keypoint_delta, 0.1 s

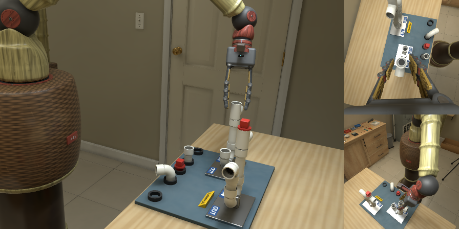R 224 347 1058, -6 93 -37, -98 1 19, 48. Camera 585, 1 35 94, 100 -4 0

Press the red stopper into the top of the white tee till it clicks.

R500500499
